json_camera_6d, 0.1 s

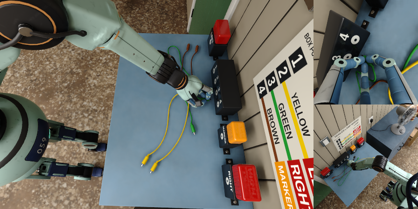R 191 -26 673, 71 34 62, -70 23 67, 6, tips 0 -11 144, 10 3 144, -11 3 144. Base. Camera 628, 0 -39 -92
{"arm": {"position": [0.191, -0.026, 0.673], "rotation": [-0.083, 0.914, -0.398, -0.701, 0.230, 0.675], "gripper": 0.006, "thumb": [0.000, -0.011, 0.144], "index": [0.010, 0.003, 0.144], "middle": [-0.011, 0.003, 0.144]}, "base": [0.000, 0.000, 0.000]}

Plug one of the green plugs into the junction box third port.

{"arm": {"position": [0.191, -0.025, 0.674], "rotation": [-0.083, 0.914, -0.398, -0.703, 0.229, 0.673], "gripper": 0.026, "thumb": [0.000, -0.021, 0.146], "index": [0.018, 0.011, 0.146], "middle": [-0.019, 0.011, 0.146]}, "base": [0.000, 0.000, 0.000]}
